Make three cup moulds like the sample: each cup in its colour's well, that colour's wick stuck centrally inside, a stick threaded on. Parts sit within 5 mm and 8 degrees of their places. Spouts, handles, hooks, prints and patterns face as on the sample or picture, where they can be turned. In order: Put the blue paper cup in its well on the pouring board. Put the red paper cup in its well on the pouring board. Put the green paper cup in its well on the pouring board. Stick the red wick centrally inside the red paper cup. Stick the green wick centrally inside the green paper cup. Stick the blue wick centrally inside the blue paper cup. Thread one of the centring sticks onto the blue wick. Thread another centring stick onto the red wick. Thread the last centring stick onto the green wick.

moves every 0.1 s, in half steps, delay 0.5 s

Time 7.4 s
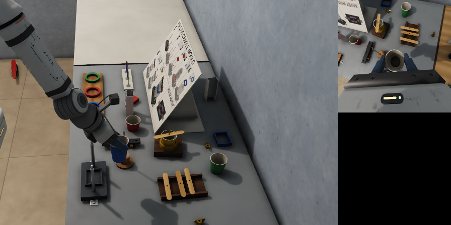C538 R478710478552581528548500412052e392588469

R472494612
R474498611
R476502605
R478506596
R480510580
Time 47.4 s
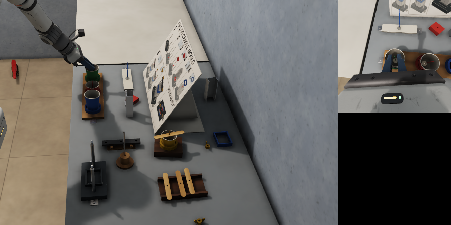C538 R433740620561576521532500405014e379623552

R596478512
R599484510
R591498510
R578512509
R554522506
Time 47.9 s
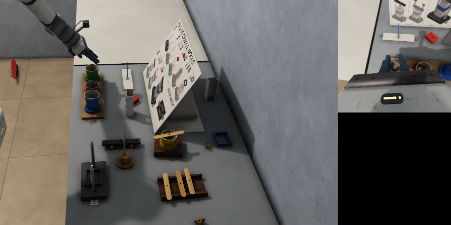C538 R441730621561576521532500405024e381618548

R531522506
R514514504
hold
hold
hold
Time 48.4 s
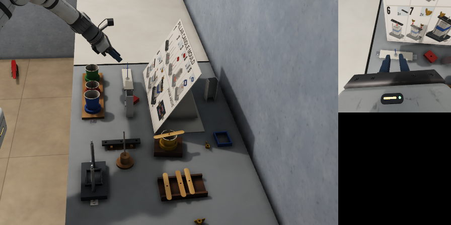C538 R463730624561577521532500405024e392625547

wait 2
R505510503
R511520505
R515528504
R514526504500500500490
R512520503
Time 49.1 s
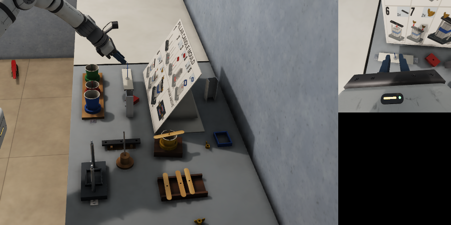C538 R466732625561577521532500405024e395628549

R511516505
hold
hold
R500498500
R500500500500500500486
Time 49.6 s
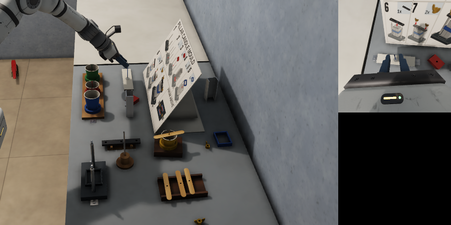C538 R469737626561577521532500405023e397633550

hold
hold
hold
hold
hold
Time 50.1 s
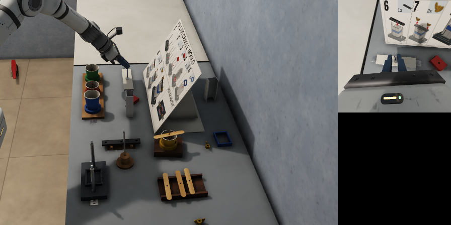C538 R470739626561577521532500405010e398635551

R499484498
R496468491
R486452469
R476448444
R465446422
R458448410
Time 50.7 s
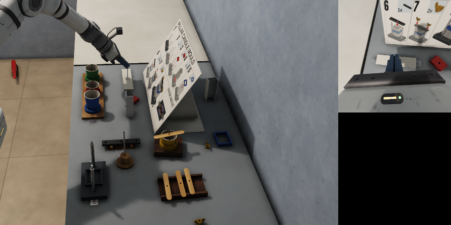C538 R470739626561577521532500405001e398635551

R453452404
R451454404
R449458403
R448462403
R446470400
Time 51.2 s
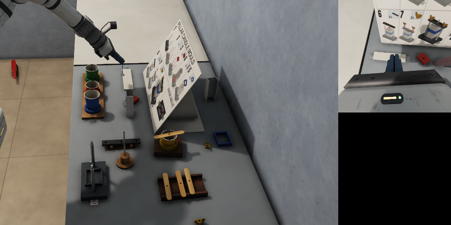C538 R465727614561576521532500405001e395621543

R444480400
R445494404
R451506414
R466520441
R482528468
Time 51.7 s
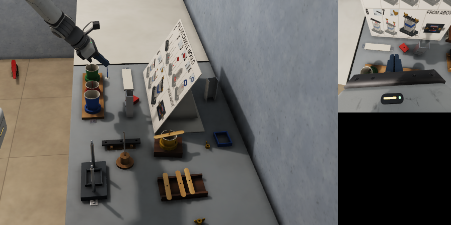C538 R452716589561576521532500405001e386601527

R493522488
hold
hold
hold
R504514501
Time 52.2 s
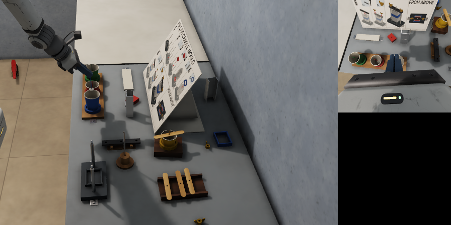C538 R441716569561576521532500405001e379592515

R506530502
R508550502
R506558502
R502560501
R500556500
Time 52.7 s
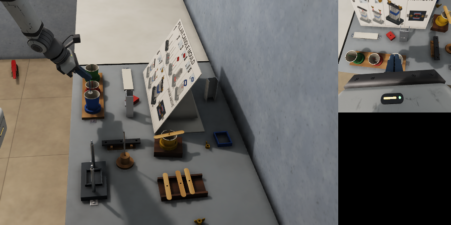C538 R440718568561577521532500405001e379593516

R500542500
R500526500
R500514500
R500510500
R500506500
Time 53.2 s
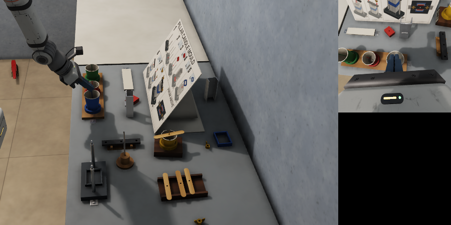C538 R442732568561577520532500405001e385600524

hold
hold
R500504500
R500500500
R500496500
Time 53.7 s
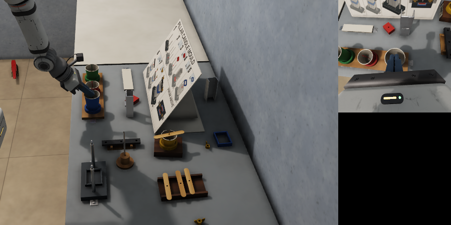C538 R442737568561576521532500405001e389604529

R500494500
hold
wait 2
R500502500
R500504500500500500513
R500504500
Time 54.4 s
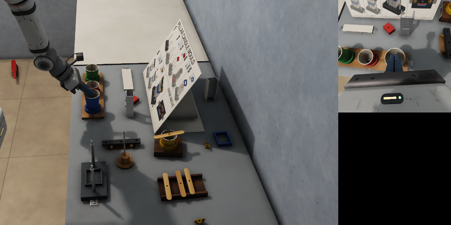C538 R442736569561577521532500405001e388604528

hold
hold
hold
hold
R499486498
R499468496500500500518
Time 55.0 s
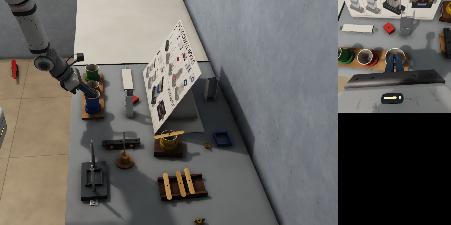C538 R442737569561577521532500405009e388604529

R512448485500502500500
R530436473500508500500
R559442452500520500500
R577458436499534502500
R589478423499544502500
R591490417499552502500
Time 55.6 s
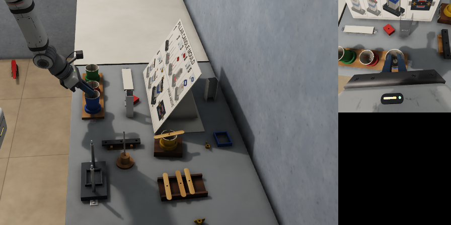C538 R442733568561577521532500405017e387602527

R588500412500554500500
R586504413500556500500
R584508413498556499500
R582510412498556501500
R580514410500554500500
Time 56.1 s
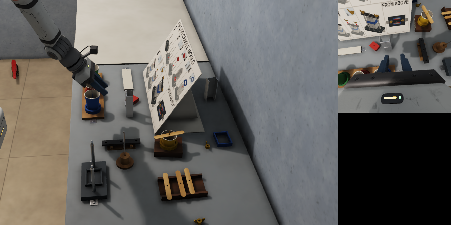C538 R459722553563577505507500400032e389596515

R578514409500554500500
R575516408500554500500
R572516410500554500500
R571520407500554500500
R567522406500552500500
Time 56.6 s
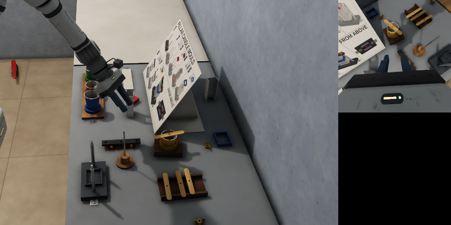C538 R481723531557578474459500409032e402601512

R561524405500552500500
R553526403500552500500
R546534400500550500500
R539540401500548500500
R529548406501536498500
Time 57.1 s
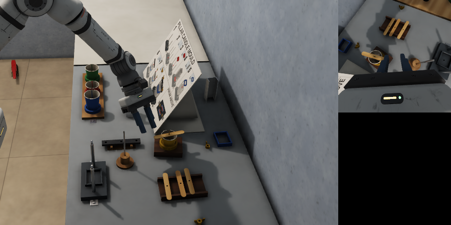C538 R500728508538578451422500438032e418612508

R522552419501524498500
R511550443500512500500
R504540468
R501522488
R499506498499500498500
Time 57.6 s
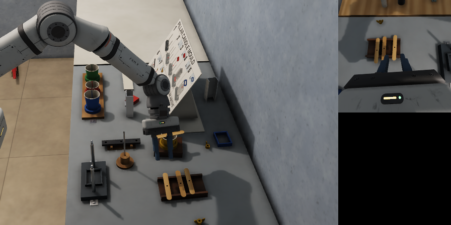C538 R512737483513579440403499478032e435628499

hold
R499500502500500500500
R500498500
hold
hold
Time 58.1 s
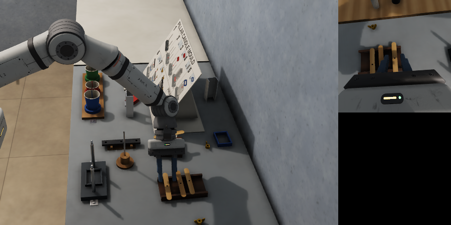C538 R515747472508579439401499485032e442638492

R500500500
R501504498
R501514496
R501518496
R501520496
R501516496500500500493
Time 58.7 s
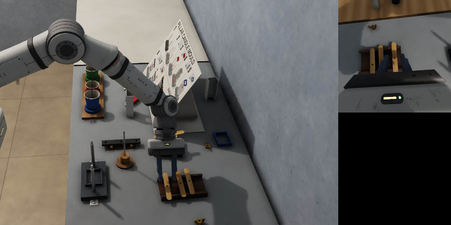C538 R514747472509579439401500486032e442638493

R501516496
R501512496
hold
hold
R500498500500500500475
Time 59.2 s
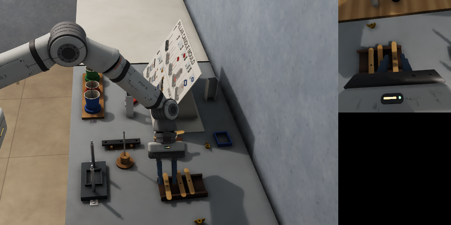C538 R515750472508579439401500486032e443640492

hold
R500500500
hold
hold
hold
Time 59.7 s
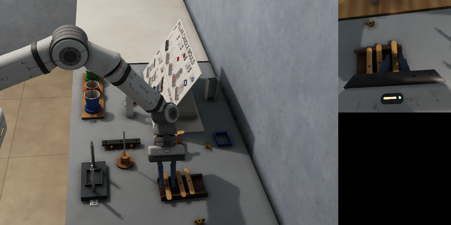C538 R515752471508579439401500486025e444642492

R498486501
R498470506
R499450520500498500500
R498438539500492500500
R492430560500482500500
R484430574500474500500
R474438580500466500500
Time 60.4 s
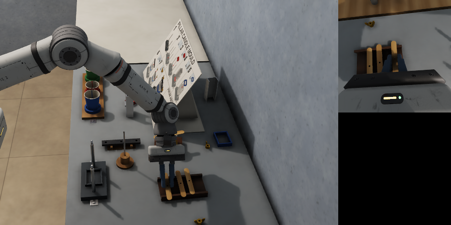C538 R515752471508579439401499486015e443641492

R466450578500462500500
R457462575500462500500
R451470574500462500500
R445478572500462500500
R441482571500462500500
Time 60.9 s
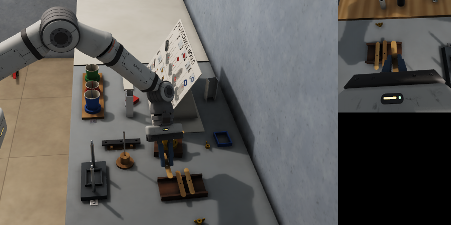C538 R513736482515579440403500475015e436629497

R438486570502462501500
R435490572501462502500
R434492569499462502500
R434494569500460500500
R434496569500460500500
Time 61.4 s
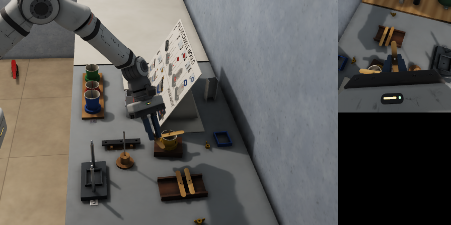C538 R502727502535578449417500444015e422614504

R434496569500462500500
R435498572500462500500
R435500572502462501500
R435500572501462502500
R437500572499462502500
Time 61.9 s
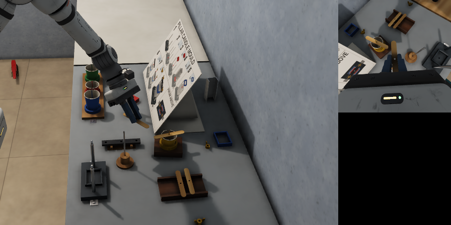C538 R486724520550579463441500419015e408604509

R438502574500460500500
R436504574500460500500
R434506575502462501500
R433508579502464501500
R435514578500470500500
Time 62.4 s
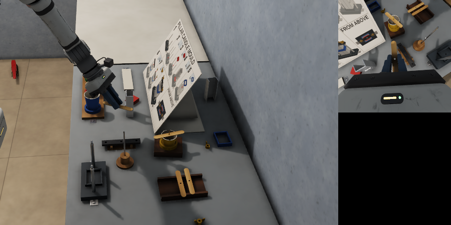C538 R469724538559579482472500404015e396599513

R441518571500480500500
R457524553500488500500
R475524533
R490516514
hold
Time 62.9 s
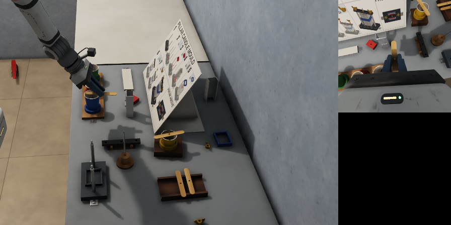C538 R452725557562579503505500400015e388597518

hold
hold
hold
R500500500
R500502500
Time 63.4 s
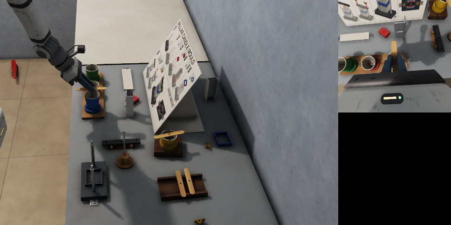C538 R442730569561579509516499401015e385601526

R502504501
R502506501
R500508500
R498510499
R498512499
R500512500
R500510500
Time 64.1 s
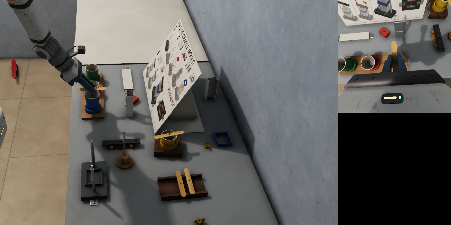C538 R442730569561579509516500401015e385601526

R500510500
R500510500
R500510500
R500510500
hold
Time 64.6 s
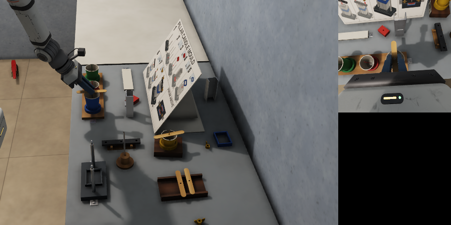C538 R442733569561579509516499401015e386602528

R500500500
hold
hold
hold
hold
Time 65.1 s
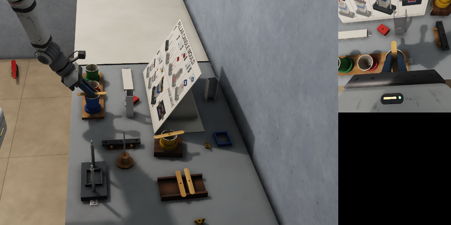C538 R442736569561579509515500401015e387604530

hold
R500500500500500500510
R500500500500500500505
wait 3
R501490498
R501478498
R511462489500502500500
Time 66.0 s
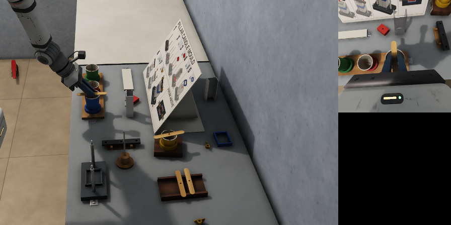C538 R442736569561579509516500401020e387604530

R525450476500504500500
R547450455500512500500
R565458437500522500500
R573474429500532500500
R571486428500536500500
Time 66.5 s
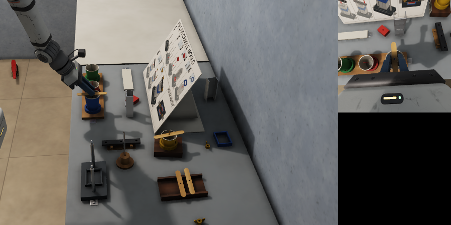C538 R442733568561579509516500401020e386603529

R569496430500538500500
R567502429500538500500
R567506429499540498500
R564510430499540498500
R562512430499540498500
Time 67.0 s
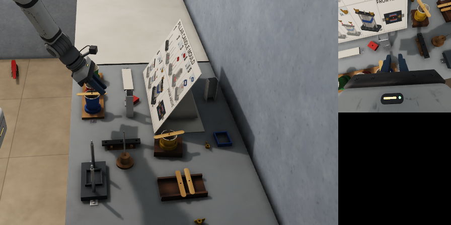C538 R457723555562579499498500400020e388597518

R562514430498538499500
R563514428498538499500
R562516430500538500500
R562516430501538498500
R562518430499538498500
